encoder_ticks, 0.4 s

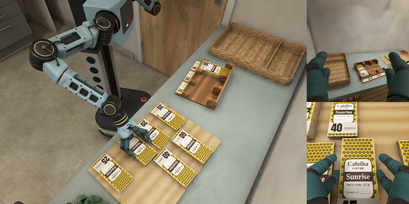R joints 69 124 -100 117 -124 27 -43, 324 -607 860, 54 -31 -78, -49 -87 0, 79, tips 19 -47 131, 19 48 131, -19 44 131, -19 -44 131. L joints 18 32 52 143 -80 91 -88, 355 273 1228, 75 -66 -7, -65 -76 5, 112, tips 19 66 131, 19 -66 131, -19 -66 131, -19 66 131. Torso joints 656. Base. Camera 471 -986 1687, -13 60 -79, 98 22 0
2828,3458,909,3384,641,2356,1554,79,19,-47,131,19,48,131,-19,44,131,-19,-44,131,2258,2409,2641,3678,1132,3083,1045,112,19,66,131,19,-66,131,-19,-66,131,-19,66,131,656,0,0,2048

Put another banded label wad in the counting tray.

2807,3507,1038,3428,788,2436,1454,78,19,-47,131,19,47,131,-19,30,131,-19,-30,131,2257,2409,2642,3678,1133,3083,1044,112,19,66,131,19,-66,131,-19,-66,131,-19,66,131,656,0,0,2048
